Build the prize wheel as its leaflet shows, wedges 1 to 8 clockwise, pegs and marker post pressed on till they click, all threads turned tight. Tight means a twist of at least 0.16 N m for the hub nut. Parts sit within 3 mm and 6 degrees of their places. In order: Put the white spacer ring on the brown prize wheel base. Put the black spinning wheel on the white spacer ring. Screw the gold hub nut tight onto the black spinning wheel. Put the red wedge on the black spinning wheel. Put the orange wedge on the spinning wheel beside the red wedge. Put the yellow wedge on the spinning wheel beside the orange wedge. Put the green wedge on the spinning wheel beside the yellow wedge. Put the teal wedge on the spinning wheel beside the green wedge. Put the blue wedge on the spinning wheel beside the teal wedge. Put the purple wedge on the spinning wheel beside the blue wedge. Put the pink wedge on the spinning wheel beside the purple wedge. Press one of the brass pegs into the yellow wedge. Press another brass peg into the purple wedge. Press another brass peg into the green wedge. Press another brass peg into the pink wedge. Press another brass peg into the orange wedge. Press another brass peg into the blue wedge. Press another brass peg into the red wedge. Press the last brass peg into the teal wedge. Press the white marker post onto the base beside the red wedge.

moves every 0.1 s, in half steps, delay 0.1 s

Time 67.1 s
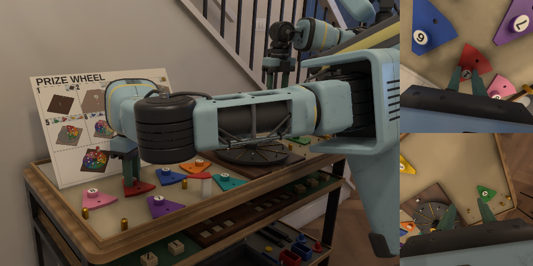C517 R571556555500600500591500541050e647510564 L457595451500600500465500406024e486537380

L505468504500496500500
L523454522500472500500
L544448540500446500500
L558452553500428500500e489486533
L565464558499420498500
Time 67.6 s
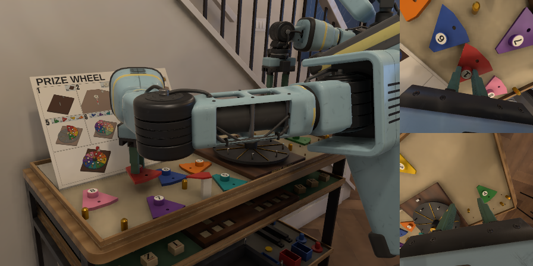C517 R571556555500600500591500541050e647510564 L462586455500600501486500401024e485536382

L568470559499418498500
L569474560500416500500
L569476560500414500500
L567478561500414500500
L567482561500414500500
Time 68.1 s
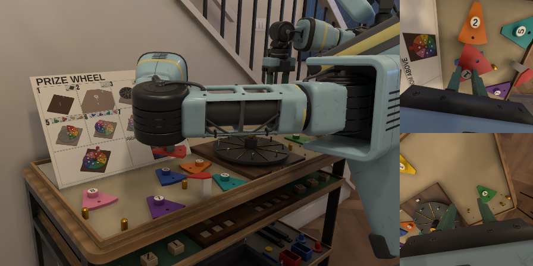C517 R571556555500600500591500541050e647510564 L480578471500600500559500419024e482534396

L569484560500414500500e498492567
L570484562500414500500e501488572
L571486564500412500500e504490575
L573490563502410499500e509496579
L574490565502410499500e513494579
